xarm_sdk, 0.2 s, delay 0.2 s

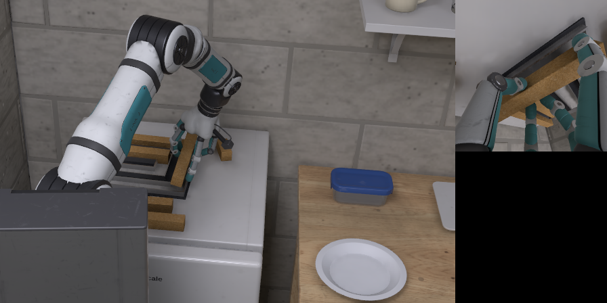R 654 -218 915, 12 35 -93, 18 91 37, 29, tips 0 -24 147, 89 -29 144, 13 17 146, -13 17 146, -89 -29 145. Base. Camera -1000 -148 2016, 83 -9 -55, -8 -100 5
arm.set_servo_cartesian([654.0, -217.8, 914.5, 158.2, 2.5, 167.7])
arm.set_gripper_position(154)
arm.move_thumb(0.0, -23.7, 146.6)
arm.move_index(89.5, -29.1, 144.5)
arm.move_middle(13.2, 17.4, 145.9)
arm.move_ring(-12.8, 17.2, 145.6)
arm.move_little(-89.4, -29.1, 145.1)
base.move(0.0, 0.0, 0.0)

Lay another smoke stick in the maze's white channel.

arm.set_servo_cartesian([653.1, -218.0, 901.4, 158.1, 2.7, 167.7])
arm.set_gripper_position(71)
arm.move_thumb(0.0, -5.4, 136.6)
arm.move_index(89.1, -28.9, 144.6)
arm.move_middle(15.7, 5.4, 142.2)
arm.move_ring(-15.7, 5.2, 141.5)
arm.move_little(-89.0, -29.1, 145.3)
base.move(-0.1, 0.0, 0.0)
